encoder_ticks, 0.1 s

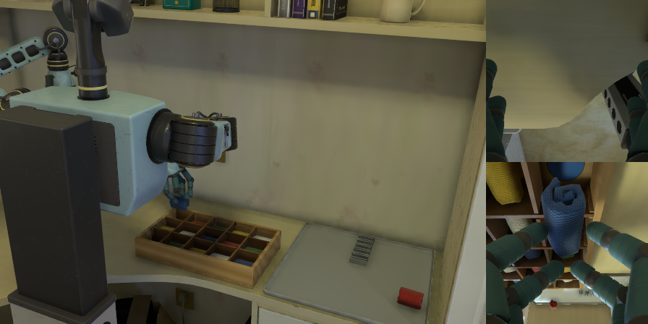R joints 76 -7 -100 64 74 -101 73, 444 9 130, 0 -42 -91, 100 0 0, 31, tips 19 -23 130, 19 24 131, -19 11 127, -19 -10 127. L joints 131 91 -99 130 -69 114 -46, 311 342 394, 0 0 -100, 0 -100 0, 112, tips 19 66 131, 19 -66 131, -19 -66 131, -19 66 131. Torso joints 762. Base. Camera -772 -703 808, 86 36 -37, 40 -92 3
2918,1966,915,2774,2889,900,2882,31,19,-23,130,19,24,131,-19,11,127,-19,-10,127,3533,3079,920,3526,1263,3343,1523,112,19,66,131,19,-66,131,-19,-66,131,-19,66,131,762,0,0,2048

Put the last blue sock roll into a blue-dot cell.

2908,1959,908,2759,2883,910,2878,16,19,-15,128,19,10,127,-19,11,127,-19,-10,127,3533,3079,920,3526,1263,3343,1523,112,19,66,131,19,-66,131,-19,-66,131,-19,66,131,762,0,0,2048
